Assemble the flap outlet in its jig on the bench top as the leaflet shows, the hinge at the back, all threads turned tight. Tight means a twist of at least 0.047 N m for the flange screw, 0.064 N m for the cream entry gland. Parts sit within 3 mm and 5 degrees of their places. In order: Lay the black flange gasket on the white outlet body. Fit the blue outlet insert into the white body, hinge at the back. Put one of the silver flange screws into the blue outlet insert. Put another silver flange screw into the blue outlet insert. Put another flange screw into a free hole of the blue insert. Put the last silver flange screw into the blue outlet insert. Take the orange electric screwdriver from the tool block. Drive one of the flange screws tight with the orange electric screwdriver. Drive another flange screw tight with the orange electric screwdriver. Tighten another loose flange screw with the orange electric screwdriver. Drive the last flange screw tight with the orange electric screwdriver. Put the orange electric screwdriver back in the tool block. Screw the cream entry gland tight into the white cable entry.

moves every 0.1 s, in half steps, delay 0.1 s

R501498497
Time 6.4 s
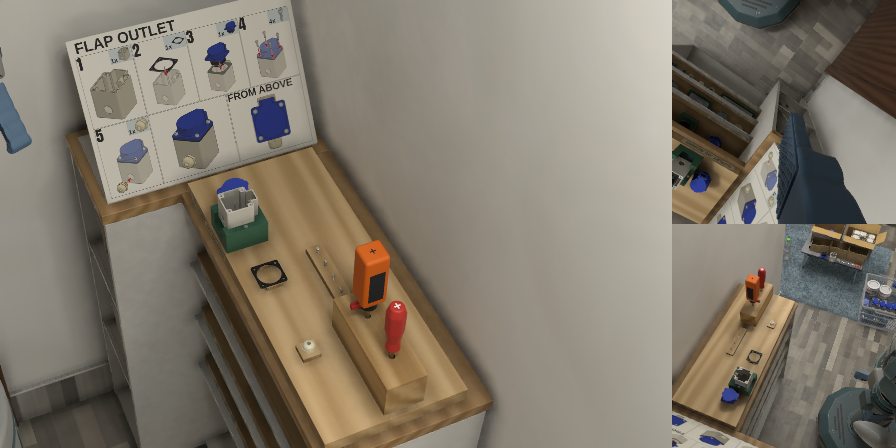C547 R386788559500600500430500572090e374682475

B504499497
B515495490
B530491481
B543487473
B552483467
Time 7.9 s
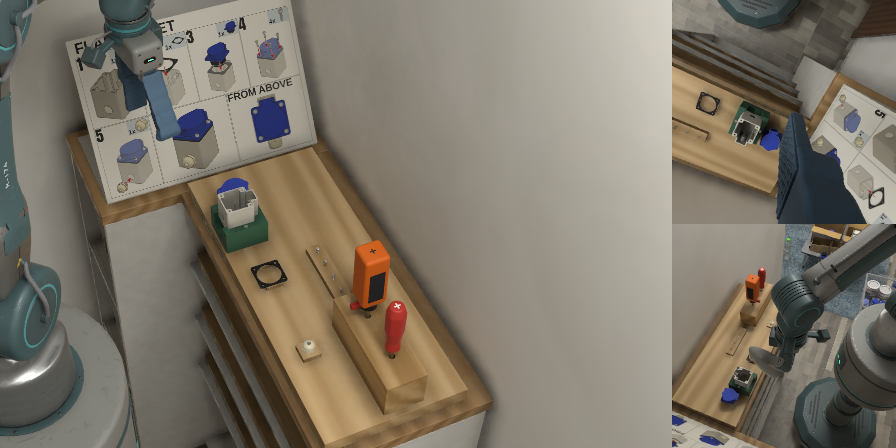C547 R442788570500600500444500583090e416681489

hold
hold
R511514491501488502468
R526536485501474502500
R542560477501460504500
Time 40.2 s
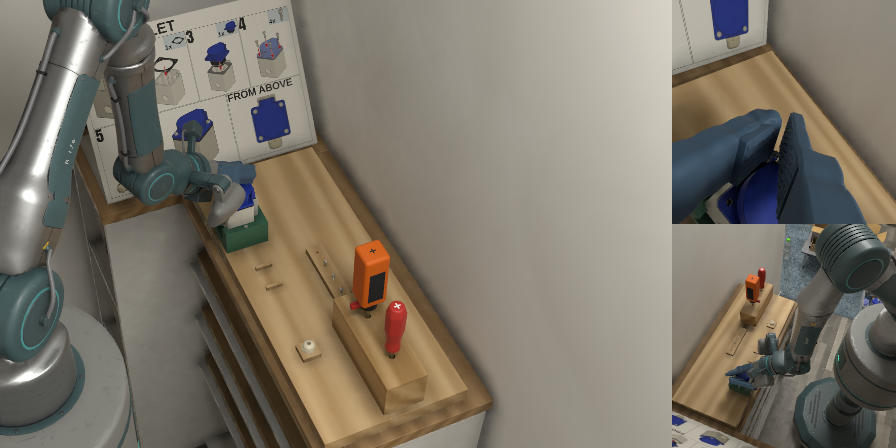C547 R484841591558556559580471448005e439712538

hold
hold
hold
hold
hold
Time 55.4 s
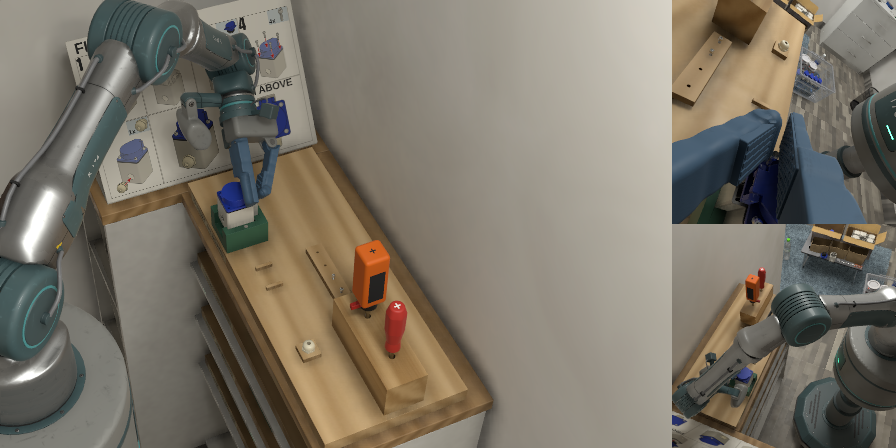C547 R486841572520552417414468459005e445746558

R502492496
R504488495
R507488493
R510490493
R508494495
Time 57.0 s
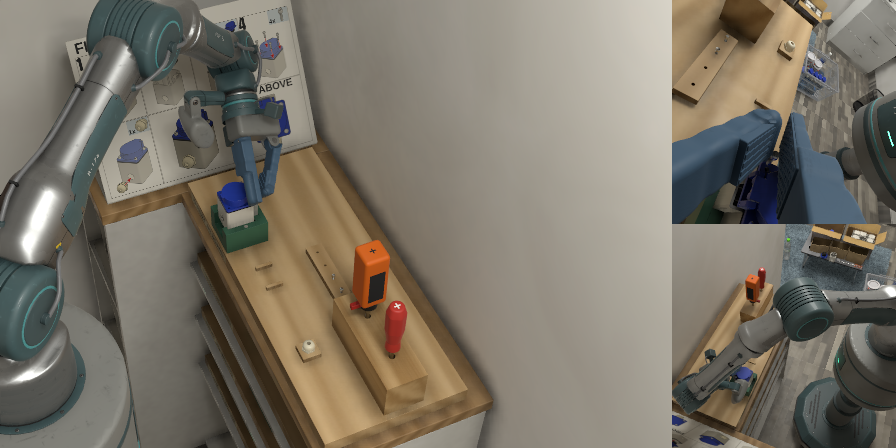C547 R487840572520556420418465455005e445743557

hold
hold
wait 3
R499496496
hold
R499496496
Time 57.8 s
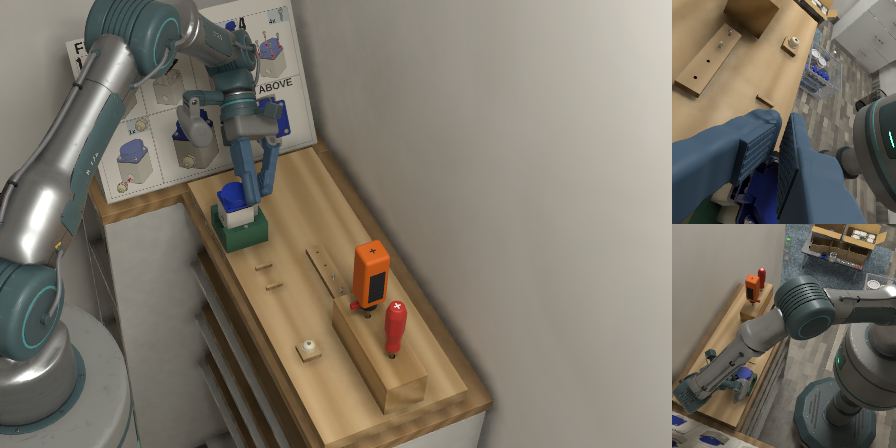C547 R486840572521557421419464453005e445742556

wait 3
R499500498
R499502498
hold
R498500497
R498500497
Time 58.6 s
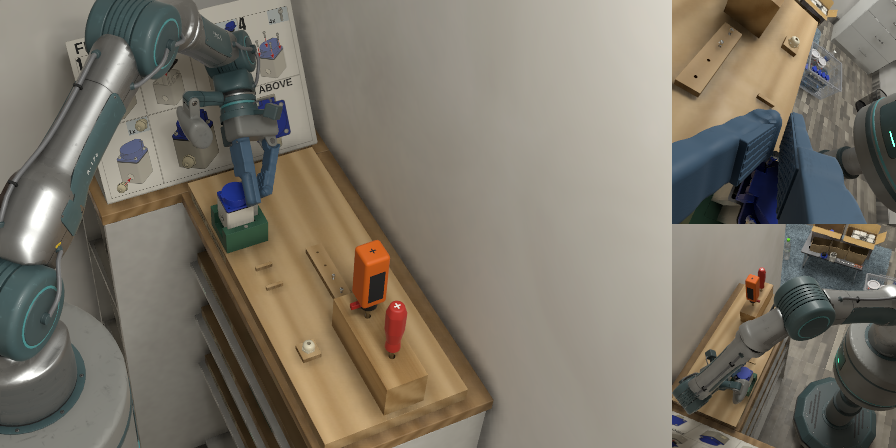C547 R486841572521557421419464453005e445742557

hold
R501500497
R499502496
hold
R498500497
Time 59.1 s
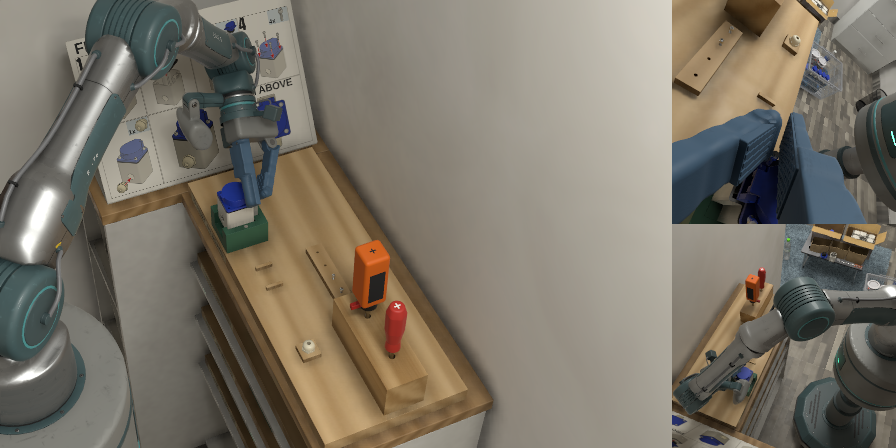C547 R486842572521557421419464453005e445743557

R499500498
hold
R499498498
hold
hold
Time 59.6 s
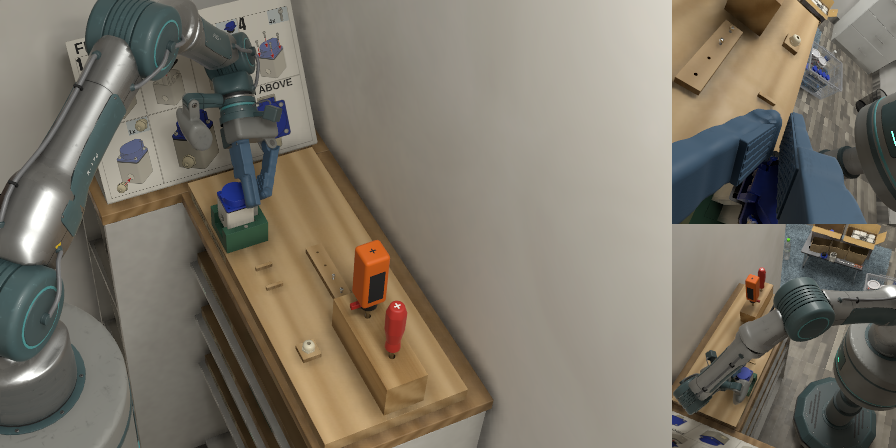C547 R486842572521557421420464453005e445743557

hold
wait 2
R499496496500500500509
hold
R499498496500500500510
R499498498502500499503
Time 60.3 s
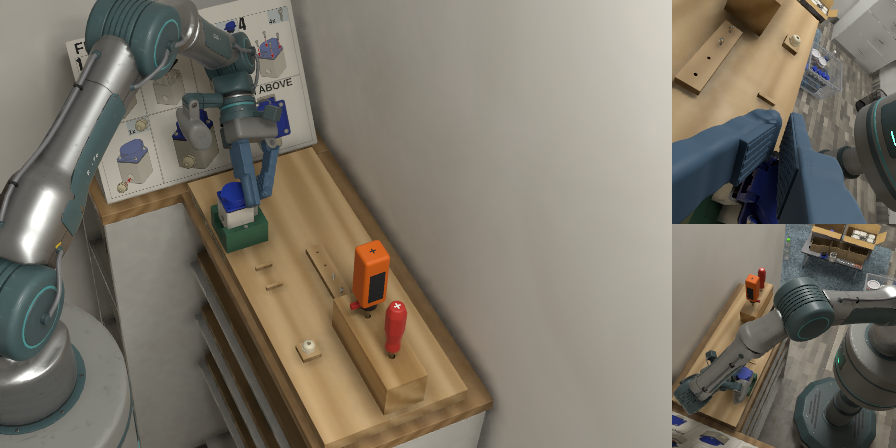C547 R486842572521557421420464453010e445743557

hold
hold
hold
R499496496
hold
hold
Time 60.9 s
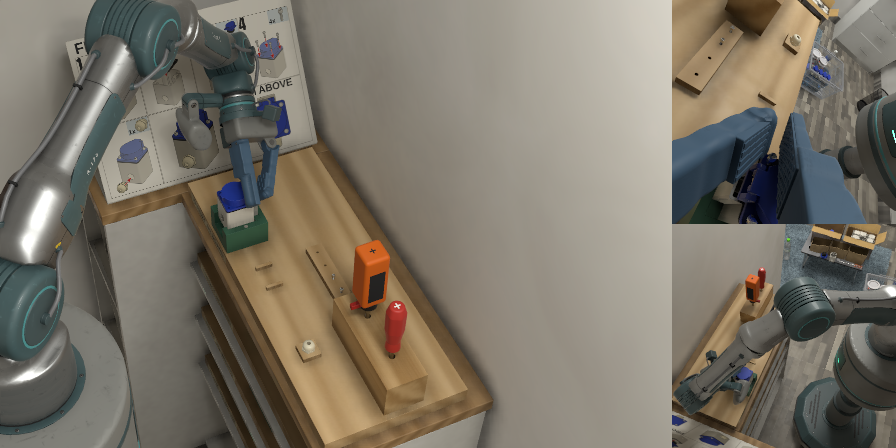C547 R486842572521558421419464453008e445742557

hold
hold
R502480496500498500504
R507462493502492499500
R520456487502480496500
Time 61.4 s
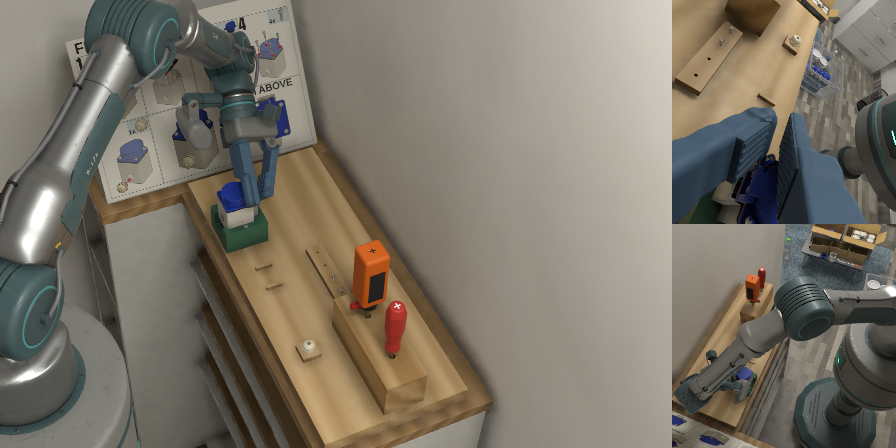C547 R486841572521558421420464452008e445741556

R532464479504468492500
R546476472507454488500
R558484469507444486500
R563498465506438484500
R565510467508434483500
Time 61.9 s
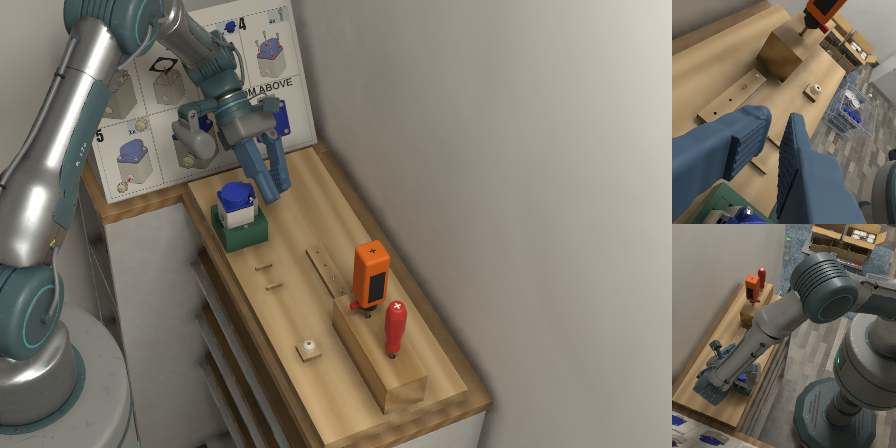C547 R496833567549558435437473428012e440726549

R565520467508432483500
R562526467509432485500
R557536467509434485500
R554542469508438487500
R549554473507442488500
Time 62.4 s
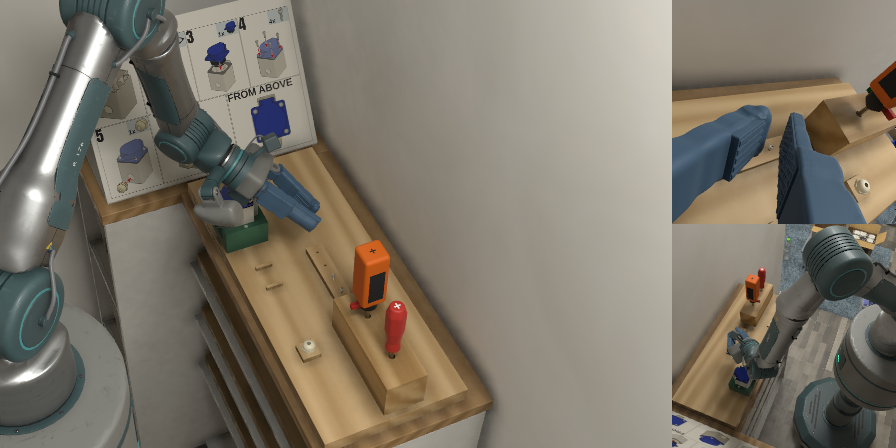C547 R513839559584550480485485402012e444718542

R546560475508446487500
R533562478508456490500
R521558484506468494500
R511546491504482495500
R504538495
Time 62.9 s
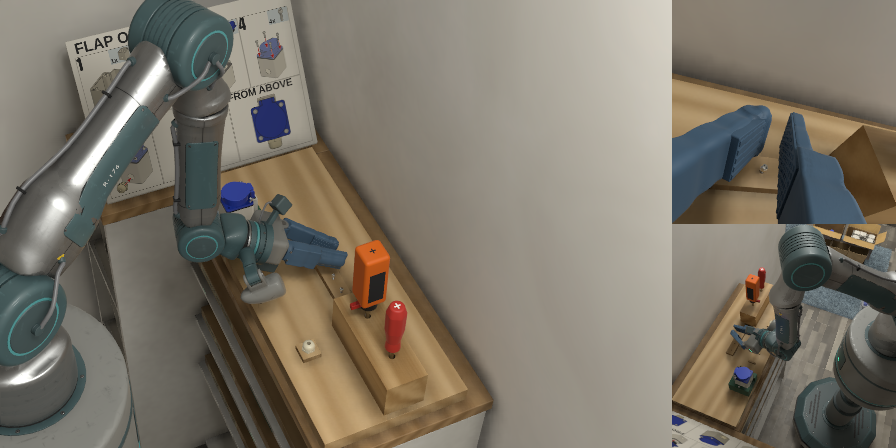C547 R524854553589541519526489404012e465732540

R501522497
hold
hold
hold
R503500498
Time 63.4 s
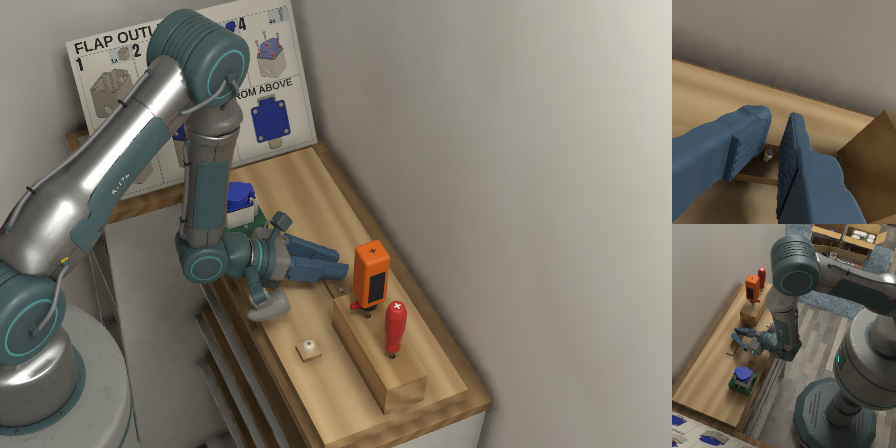C547 R525859553589540522529490405012e468739541

R507502500
R504504499499500498500
R502504499
R499504498
R499502498
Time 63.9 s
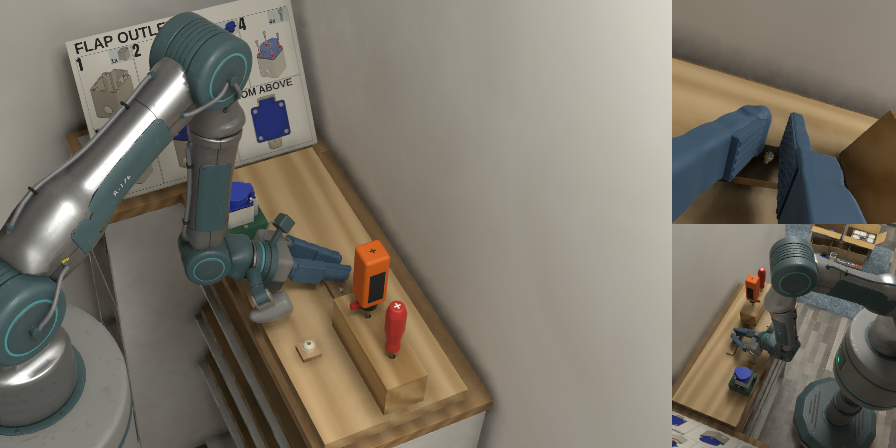C547 R526861553589540522528489405012e469740541

hold
R499500498
hold
hold
hold
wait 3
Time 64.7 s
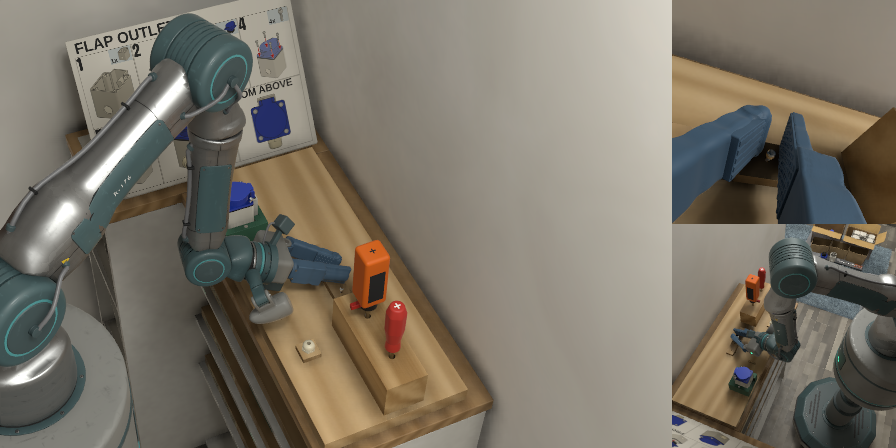C547 R526861553589539522528489405012e469741542

hold
hold
R499498498
R498498501503500501488
hold
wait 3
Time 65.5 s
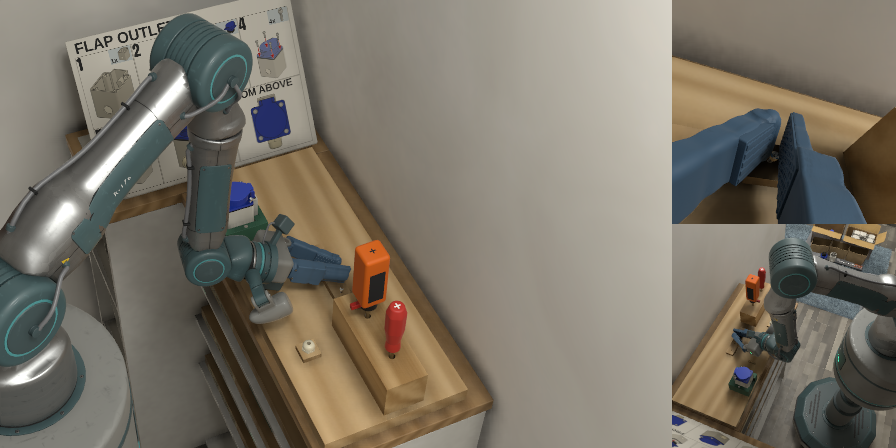C547 R526861554589539522528490405005e469741542

hold
hold
hold
R499480498
R495462496500502500500
R485452488500512500500
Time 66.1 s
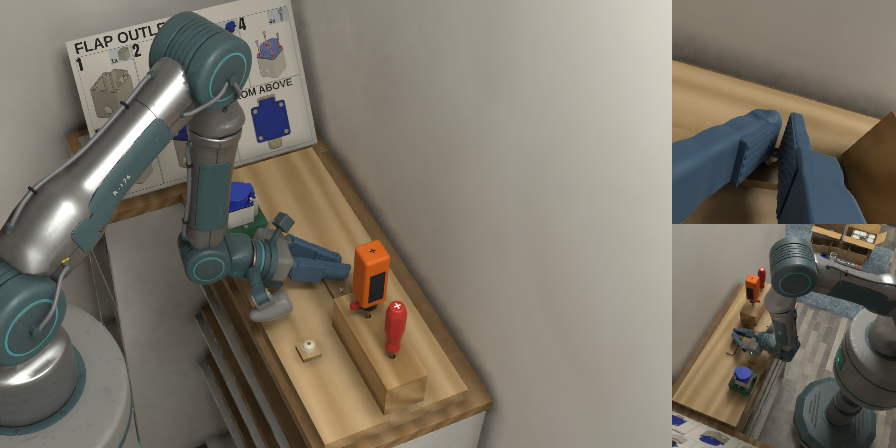C547 R526859554589539522528490405005e469740542

R472454480501526502500
R457452475502542503500
R445450471503554505500
R438448471505564504500
R433450475506570506500
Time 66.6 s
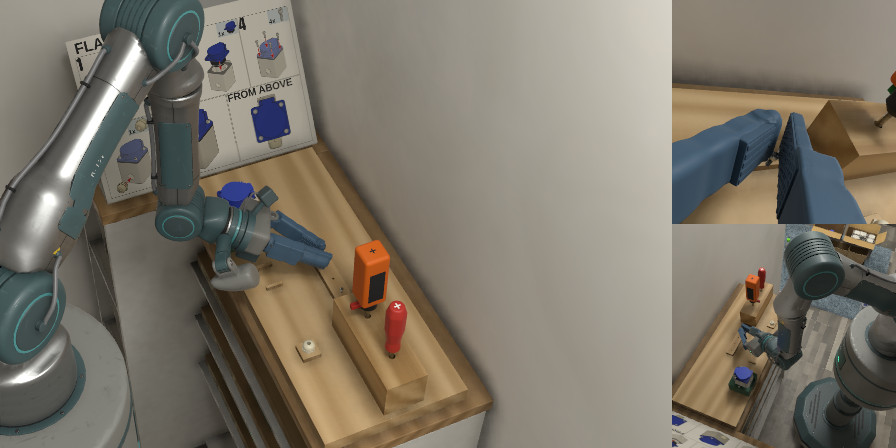C547 R516847548591542494497493400005e454727543

R434456483507574507500
R436462490507574507500
R437468496507574507500
R437474503507574507500
R438476507505576508500
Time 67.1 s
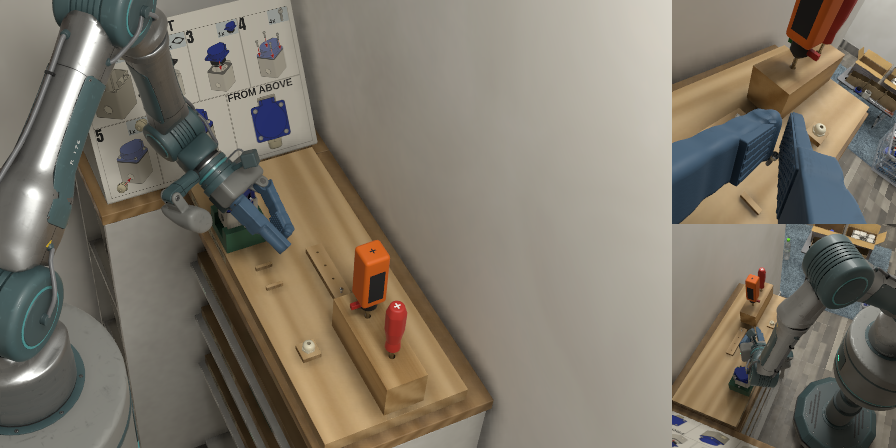C547 R499837546568549445438497421005e440719545

R437478510505576508500
R439482513505574508500
R441486520505574508500
R444490527507574507500
R449496536507574507500
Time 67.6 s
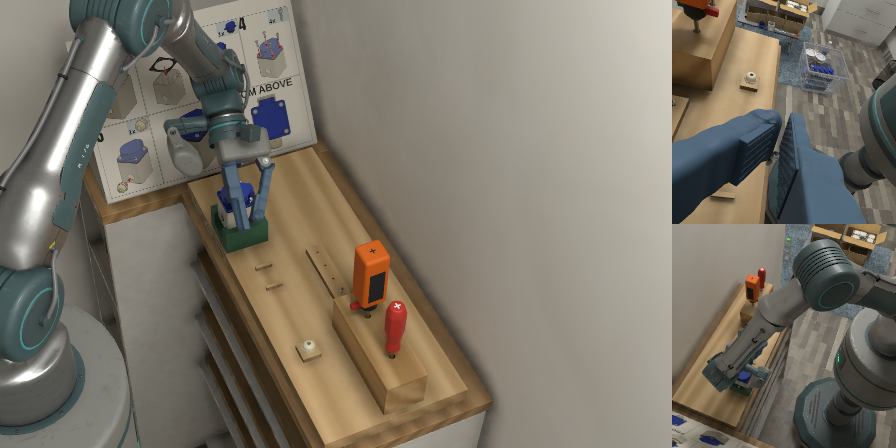C547 R483833551517556419403494475005e444724546

R455502544505572508500
R460510548505568508500
R469516547504558507500
R479522540503546505500
R488528525502528503500
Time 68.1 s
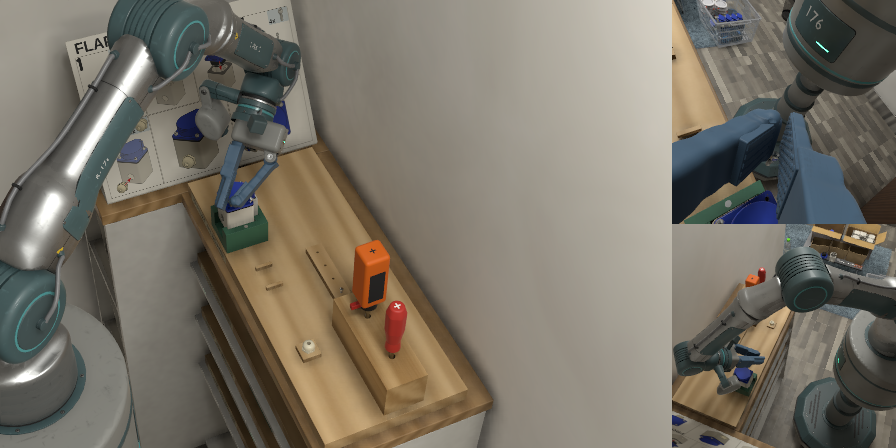C547 R473835564469560426406489531005e455735548

R494530509503514501500
R496520501
R499506498
hold
hold
hold
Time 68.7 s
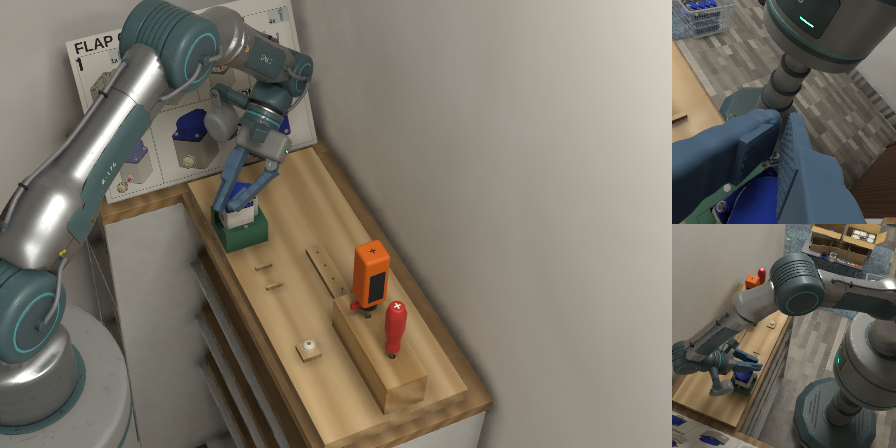C547 R472840566461560430409488540005e458740549

hold
R498498501
R498496504
R497498507
R496500505
hold
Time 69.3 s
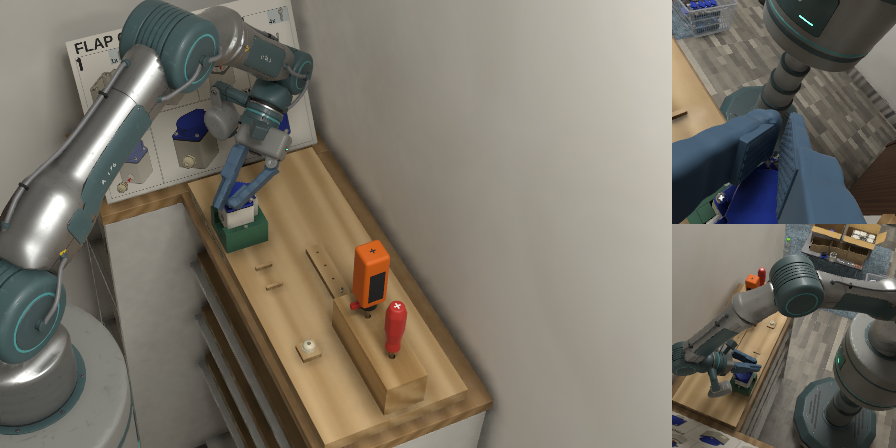C547 R472840568461560430409488540005e458741550

R499500498
R501502497
hold
R499500498
R499500498
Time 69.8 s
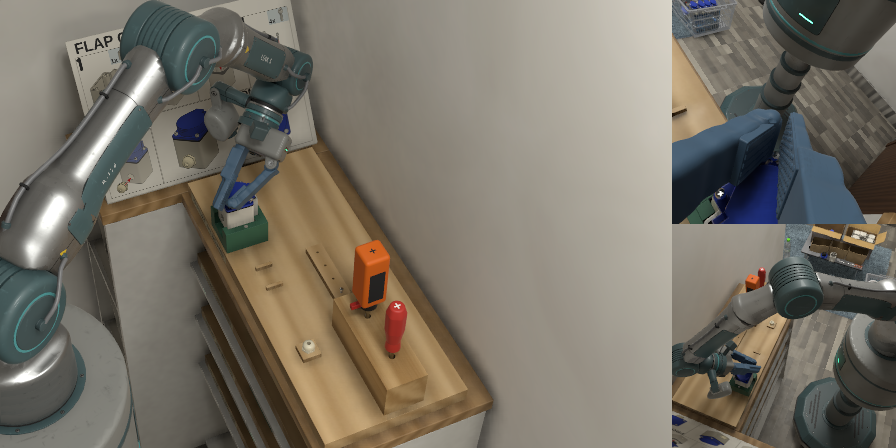C547 R472841568461560430409488540005e458742550

R498502497
hold
R499496496
hold
hold
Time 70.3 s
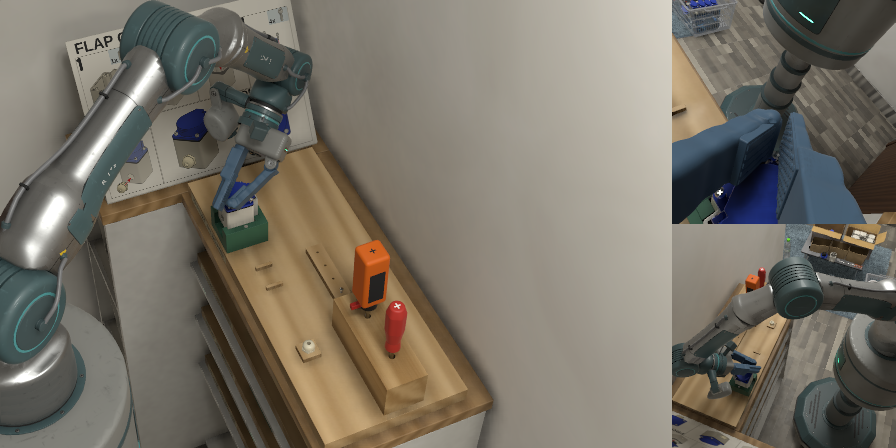C547 R472841568461560430409488540005e458742550

hold
R499498498
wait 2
R499496496
hold
R498496497
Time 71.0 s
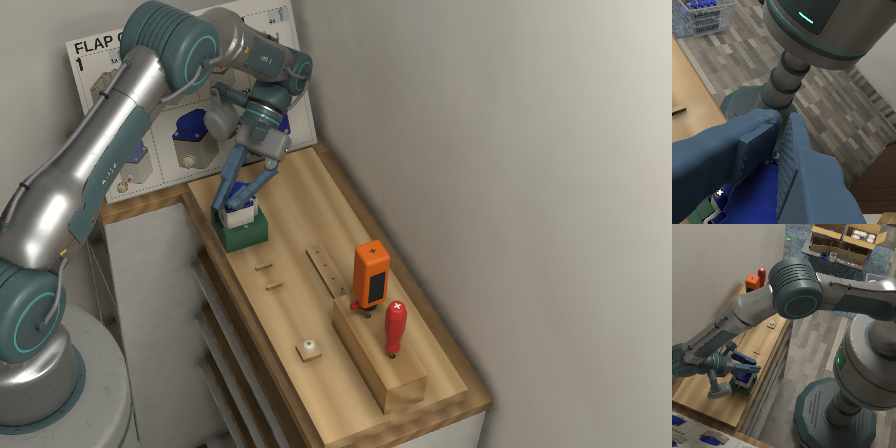C547 R472841568461560430409488540005e458742550

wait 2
R498498497
R498500497
hold
R501502497
hold
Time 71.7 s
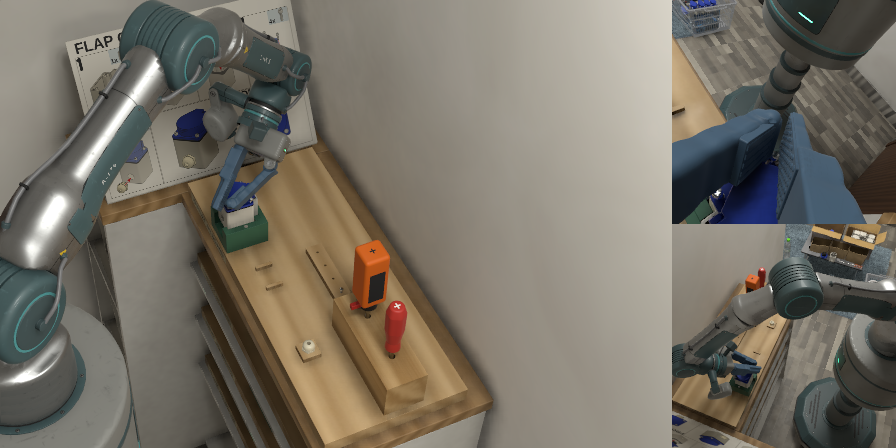C547 R471841568461560430409488540005e458742550

R501502497
hold
R498500497
R498496497
hold
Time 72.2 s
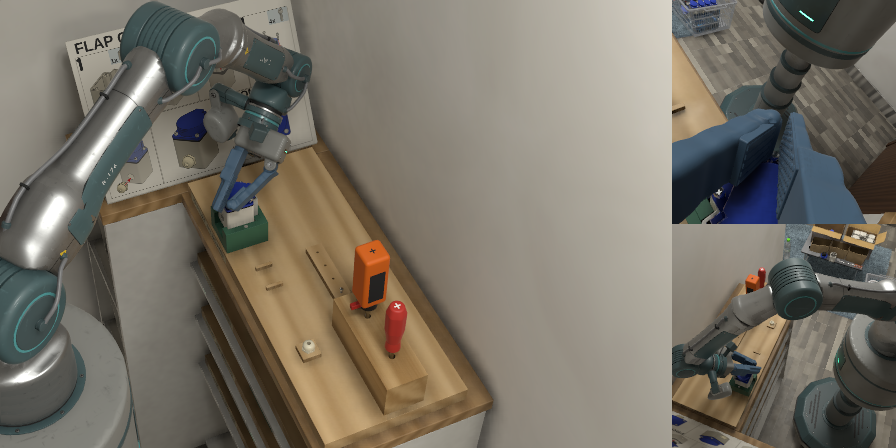C547 R471842568461560430409488540005e458743550

hold
R501498497
hold
hold
R498498497500500500509
hold
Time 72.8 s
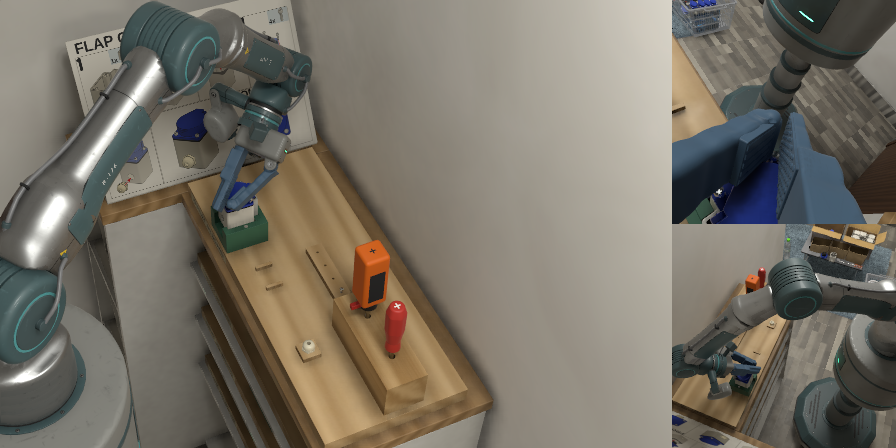C547 R471842569461560430409488540005e458743550

R498498497500500500510
R501496497500500500503
hold
hold
hold
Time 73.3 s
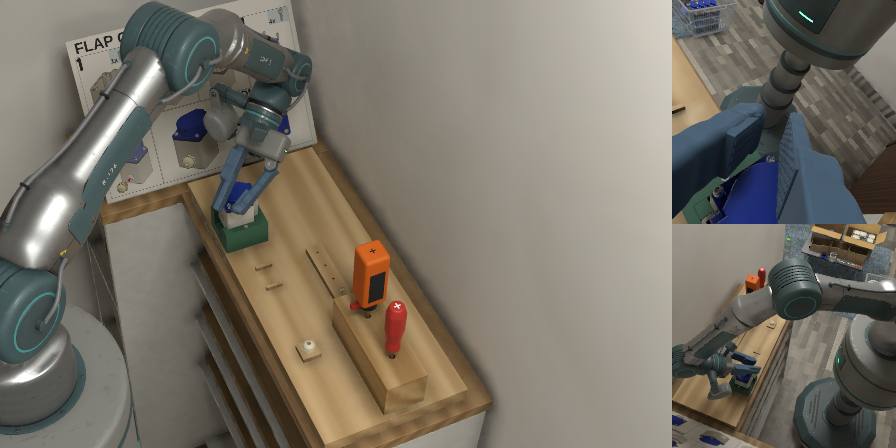C547 R471842569461560430409488540016e458743551

hold
hold
hold
hold
R501476494500496500504
R503458493500490500500
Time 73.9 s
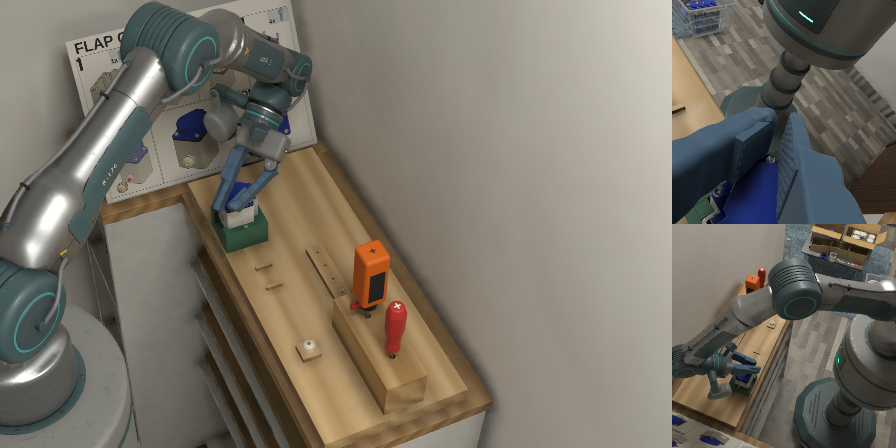C547 R471842569461560430409488540008e458743551

R511454491499476498500
R522462486495458496500
R533470481494442494500
R542474480494432494500
R548482475493428493500
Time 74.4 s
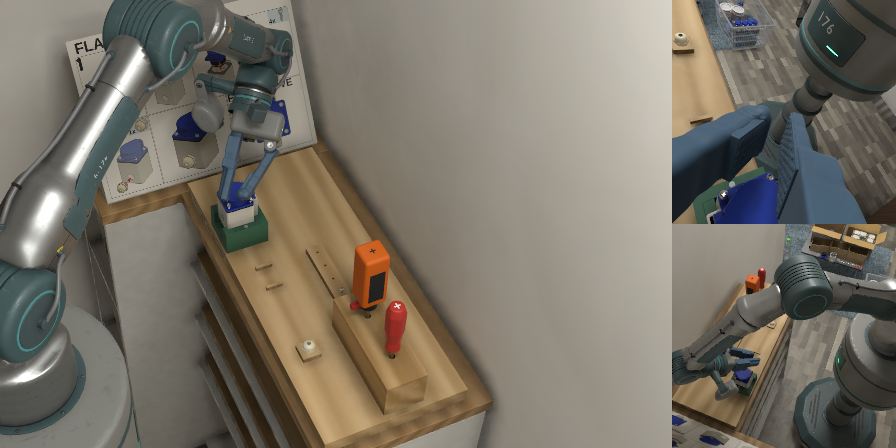C547 R476833566484559421401490513012e451736551

R555490474493424493500
R560500475493422493500
R563508475493422493500
R566514473495424492500
R570518471495424492500
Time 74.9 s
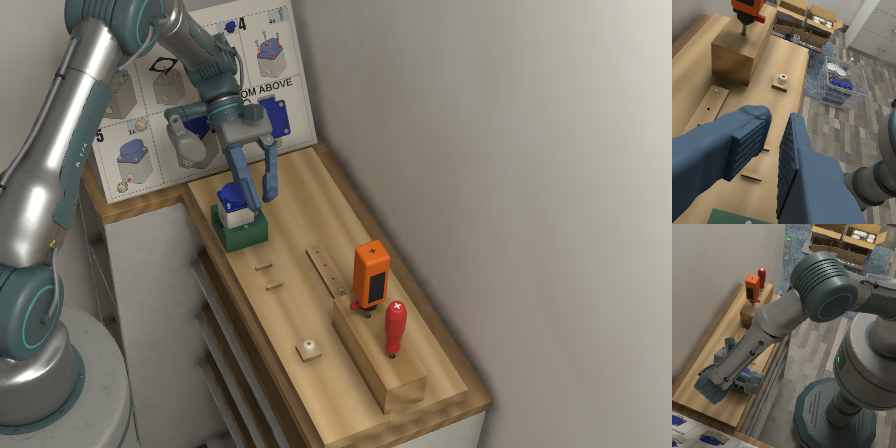C547 R490832560540553425414495450012e441726550

R574524471493424493500
R574530471494424494500
R576538469494424494500
R576544467494426494500
R575554465495430496500
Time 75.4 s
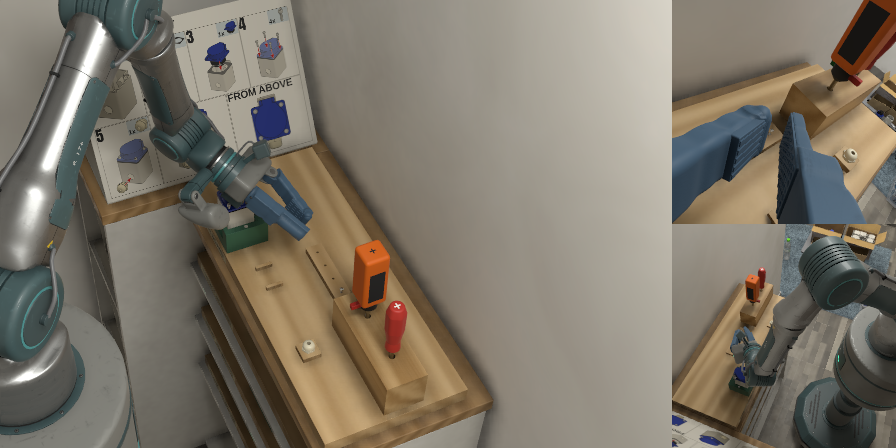C547 R510839553582545465463494407012e442721545

R571560466495434496500
R555562471496446498500
R541558478499460498500
R522548486499476498500
R506540491500490500500
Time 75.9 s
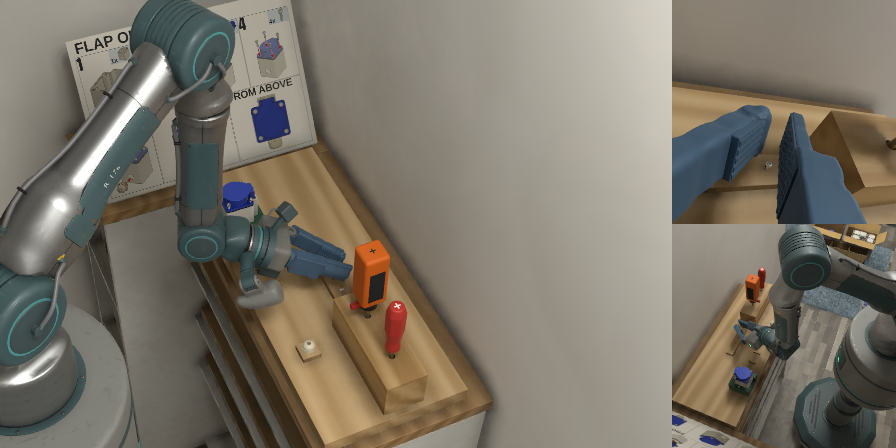C547 R527853546591541509514490401012e466732539

R499524498
R499508498
hold
hold
hold
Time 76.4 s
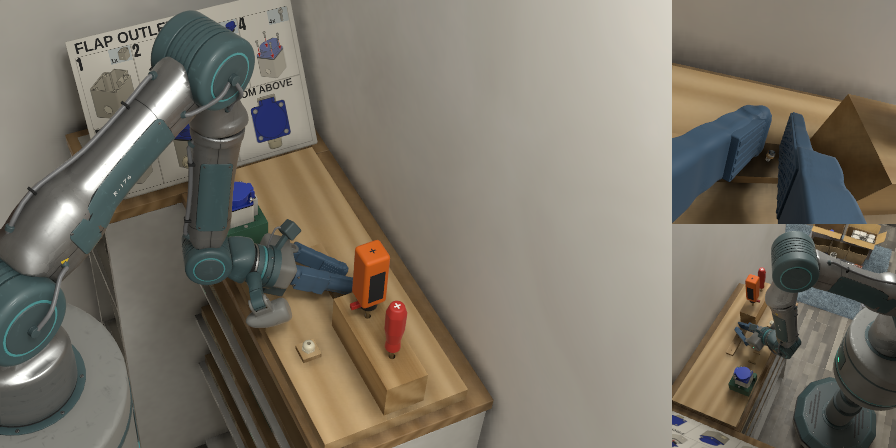C547 R528859545590541513518490402012e470738539

hold
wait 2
R503500498
R506502498501500497500
R506504498
R503504498
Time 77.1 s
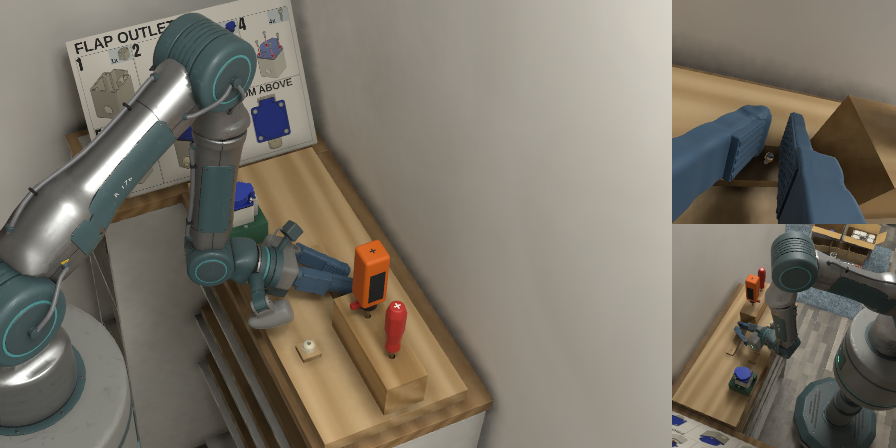C547 R529860545591540513518490402012e471739539

R501504497
R498502497
R497502499
hold
R499500498
